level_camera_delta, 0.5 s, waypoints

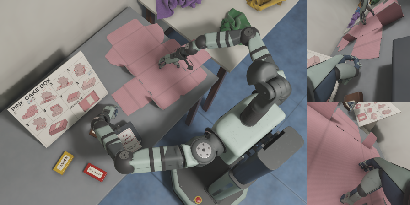R 115 1573 854, -3 100 1, -100 -3 -1, 81, tips 13 -11 102, 18 89 104, 4 90 105, -11 90 102. L -175 1560 555, 14 99 3, -12 5 -99, 0, tips 28 -65 79, 24 -92 102, 4 -34 54, -9 -31 49. Base. Camera 1585, 2 93 38, 100 -2 0

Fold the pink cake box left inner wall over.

R504517498499500499492t502505501i500500500m499491502 L499521502500500500500t500500500m500500500r500500500
